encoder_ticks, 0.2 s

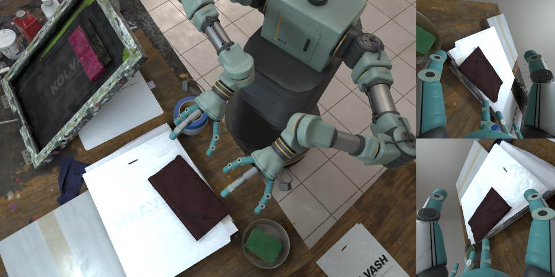R joints 126 11 -113 98 -142 86 75, 645 -22 183, 85 -9 -53, -52 6 -85, 142, tips 0 -82 147, 71 41 147, -71 41 146. L joints 100 44 -78 101 -143 77 28, 679 186 183, 83 -20 -53, 51 -13 85, 142, tips 0 82 147, 71 -41 147, -70 -40 146. Torso joints 197. Camera 901 269 1029, -31 -26 -91, -64 77 0
3479,2168,758,3158,429,3032,2903,142,0,-82,147,71,41,147,-71,41,146,3182,2544,1155,3199,416,2922,2361,142,0,82,147,71,-41,147,-70,-40,146,197

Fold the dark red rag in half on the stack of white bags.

3481,2168,759,3158,432,3033,2901,142,0,-82,147,71,41,146,-71,41,146,3185,2545,1156,3201,418,2925,2360,142,0,82,146,72,-41,146,-71,-41,146,197
